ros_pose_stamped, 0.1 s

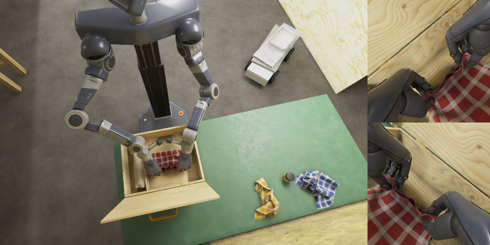R 547 -63 884, -3 15 -99, 97 22 0, 0, tips 16 43 123, 20 58 126, 4 57 125, -13 50 121, -28 52 109. L 550 60 885, -4 -14 -99, -96 28 0, 0, tips 17 -44 122, 22 -58 126, 5 -57 125, -12 -52 122, -28 -53 109. Base. Camera 776 42 2060, -38 7 -92, 20 98 0
right_pose: {position: {x: 0.5472, y: -0.0625, z: 0.8837}, orientation: {x: -0.621, y: -0.780, z: -0.047, w: 0.059}}
right_gripper: {position: 0.0000}
right_thumb: {thumb_x: 0.0156, thumb_y: 0.0431, thumb_z: 0.1227}
right_index: {index_x: 0.0202, index_y: 0.0578, index_z: 0.1259}
right_middle: {middle_x: 0.0044, middle_y: 0.0565, middle_z: 0.1252}
right_ring: {ring_x: -0.0129, ring_y: 0.0505, ring_z: 0.1214}
right_little: {little_x: -0.0277, little_y: 0.0523, little_z: 0.1093}
left_pose: {position: {x: 0.5504, y: 0.0602, z: 0.8845}, orientation: {x: 0.598, y: -0.798, z: 0.046, w: 0.058}}
left_gripper: {position: 0.0000}
left_thumb: {thumb_x: 0.0168, thumb_y: -0.0441, thumb_z: 0.1220}
left_index: {index_x: 0.0221, index_y: -0.0583, index_z: 0.1256}
left_middle: {middle_x: 0.0045, middle_y: -0.0569, middle_z: 0.1252}
left_ring: {ring_x: -0.0125, ring_y: -0.0519, ring_z: 0.1218}
left_little: {little_x: -0.0276, little_y: -0.0534, little_z: 0.1093}
base: {forward: 0.0000, left: 0.0000, turn_left: 0.000}

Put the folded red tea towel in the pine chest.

right_pose: {position: {x: 0.5469, y: -0.0625, z: 0.8832}, orientation: {x: -0.620, y: -0.781, z: -0.059, w: 0.036}}
right_thumb: {thumb_x: 0.0174, thumb_y: 0.0594, thumb_z: 0.1156}
right_index: {index_x: 0.0198, index_y: 0.0440, index_z: 0.1208}
right_middle: {middle_x: 0.0040, middle_y: 0.0513, middle_z: 0.1232}
right_ring: {ring_x: -0.0129, ring_y: 0.0513, ring_z: 0.1214}
left_pose: {position: {x: 0.5498, y: 0.0597, z: 0.8829}, orientation: {x: 0.597, y: -0.799, z: 0.059, w: 0.036}}
left_thumb: {thumb_x: 0.0178, thumb_y: -0.0580, thumb_z: 0.1160}
left_index: {index_x: 0.0207, index_y: -0.0456, index_z: 0.1207}
left_middle: {middle_x: 0.0047, middle_y: -0.0514, middle_z: 0.1228}
left_ring: {ring_x: -0.0125, ring_y: -0.0518, ring_z: 0.1218}
left_little: {little_x: -0.0276, little_y: -0.0533, little_z: 0.1093}
